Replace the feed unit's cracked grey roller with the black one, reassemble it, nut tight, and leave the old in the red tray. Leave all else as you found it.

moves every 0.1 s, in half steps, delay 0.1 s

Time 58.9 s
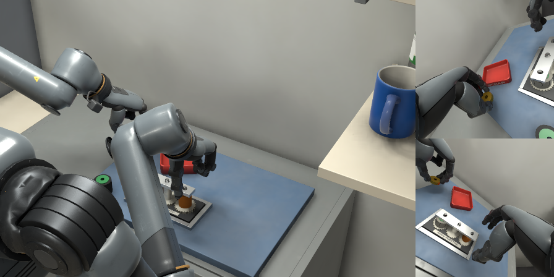C536 R491694480501600500552499585066t517506624i527588625m506587625r487540567e493695382 L457703524499600500414499449019t517470623i525433625m506436624r486458557e354617505

R447504547 L500560500
R463508532 L500540500t501488497i499510498m500504499
R481508515 L500518500t501490498i499509498m500503499
R495504503 L501506497
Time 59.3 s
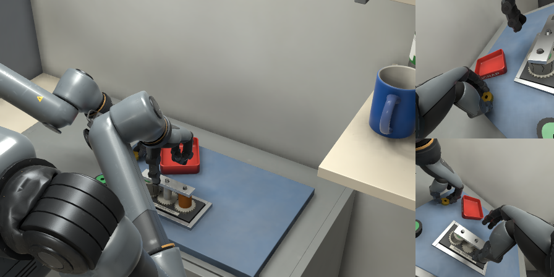C536 R481695489500600500552500585066t517506624i527588625m506588625r487540567e490695394 L457714524500600499413500450019t517470623i525433625m506436625r486458557e354626505

Li499508498
Lt502489497
R500500500 L500500500
hold
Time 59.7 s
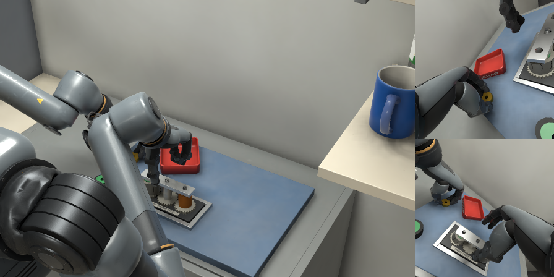C536 R481696489500600501552499585066t517506624i527588625m506588625r487540567e490695394 L457714524500600500413500450020t517471623i525433625m506436625r486458557e354627505

hold
hold
R499518498498502501500t500506500i500496500m500494500 L500498500t501494499i500504499m500501500
R499534496t500512500i499490500m500489500 Lt499500500i500501500m500501500
R499534496t500512500i499489500m500488500 L500496500t500501500i500499500m500499500
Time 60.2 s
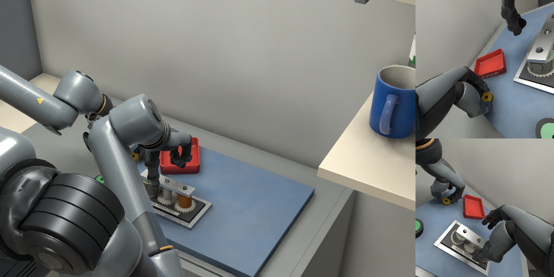C536 R481698489500600500553500585061t517508624i527586625m506585625r487540567e489695394 L457714524500600500413500450020t517471624i525432625m506435625r486458557e354627505

R501526497t500511500i499489500m500488500 Lt500501500i500498500m500498500
R500514500t500509500i499488500m500488500 L500494500t501502500i500498500m500497500
Rt500509500i499487500m500488500 L500488500t500502500i500497500m500497500e504482499
Rt500509500i499488500m500493500 L500474500t500508500i501493500m500492500r500501504e497476499
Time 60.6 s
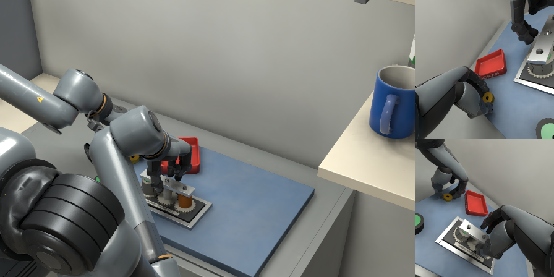C536 R481703488500600500553500585032t517522624i526571625m506569625r487540567e489696390 L457713524500600500413500450025t517473624i526430625m506433625r486458557e354626505

Rt500509500m500494500 L502462499t500513500i501489500m500487500r500502506e499474498
Rt500500499i500498499m500498499r500500499 L500460500t500517500i501485500m500483500r500502507
Rt501505498i500496498m500496498r500500498 L499464498t500518500i502484500m500482500r500501505
Rt501511496i499493497m500493497r500500497 L499478498t500515499i501488499m500486499r500500504
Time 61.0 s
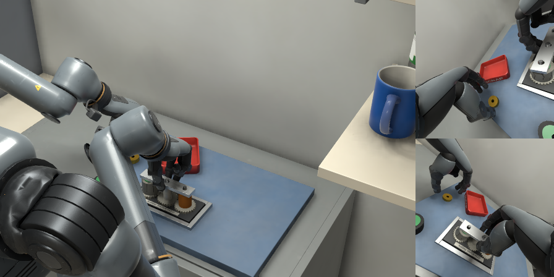C536 R481703488500600500553500585022t517526624i525564625m506565625r487540567e489696390 L457706524500600500413500450054t517488624i527417625m506418625r487460563e354620505

Rt501513496m500493497r500500497 L500492500
R499494498t501514497i499492498m500492498r500500497 Lt500504500m500497500r500500502
R499490498m500492497r500500497
R500484500r500500497
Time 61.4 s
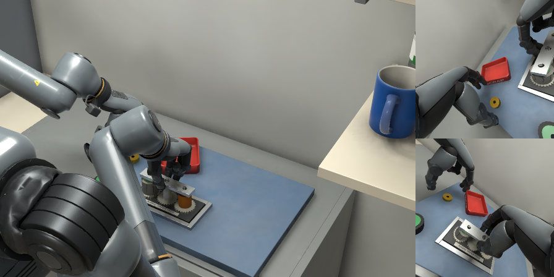C536 R481702488500600500553500585019t517528623i525563625m506563625r487540563e489696390 L457704524500600500413500450076t517500623i528408625m506407625r487460566e353618505

R500480500r500500497
R500480500
R500482500t502514496r500501497
R500488500
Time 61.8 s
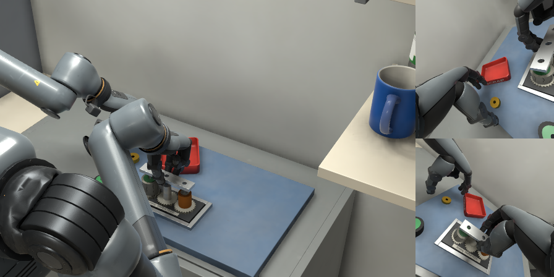C536 R481698488500600500553500585019t517527623i525563625m506563624r487540560e489696392 L457704524500600500413500450076t517500624i528407624m506407625r487460567e353618505

hold
Rr500501499
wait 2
R516496494
R535490491
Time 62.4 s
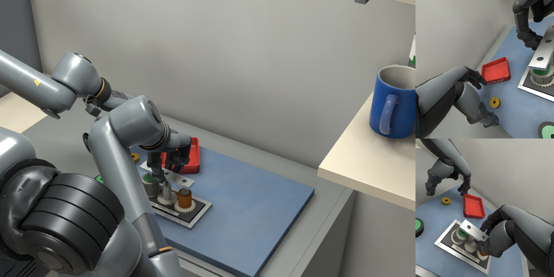C536 R481697488500600500553500585019t517527623i525563625m506563624r487542557e489696393 L457704524500600500413500450076t517500624i528407624m506407625r487460567e353618505

R558488486e525494483
R577488482e531492474 L500496500
R588492480 L502480499
R591496478 L504464492500498500500
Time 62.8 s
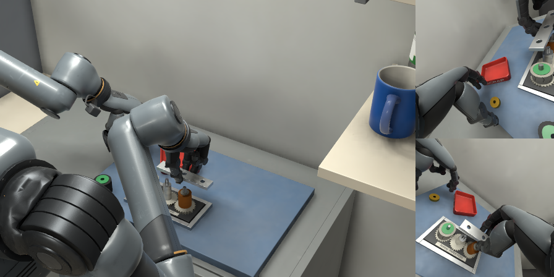C536 R493695486500600500553500585019t517527623i525563625m506563624r487542557e493695389 L457704524500600500413500450076t517500624i528407624m506407625r487460567e353618505

R594498475 L514460467500484500500
R593498477 L527464439500470500500
R589500479 L535478419501460502500e545500506
R579500481 L539494411501456502500e569508507
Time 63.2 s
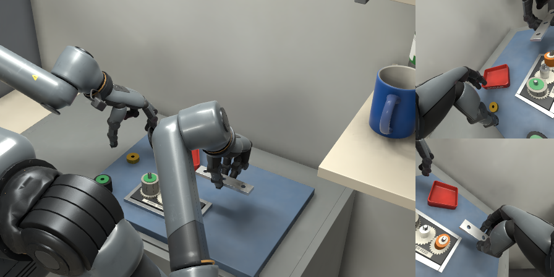C536 R513695481499600500552500585019t517527623i525563625m506563624r487542557e498692383 L460696517500600500420500440076t517500624i528407624m506407625r487460567e355616505

R559500487 L541506410500458500500e580518504
R538500492 L537512415500460500500e588522499
R517498496 L525522440500470500500
L512530468500484500500
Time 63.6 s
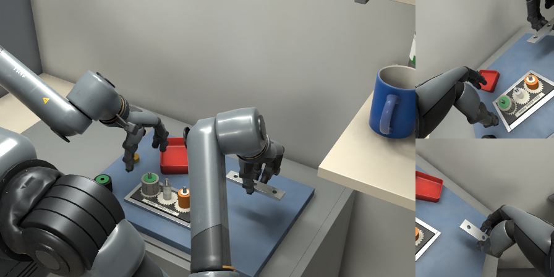C536 R526695478499600500552501585019t517527623i525563625m506563624r487542557e501690379 L468696498500600500443500418076t517500624i528407624m506407625r487460567e371619506

L503524486
R498500501 L501510497
hold
hold
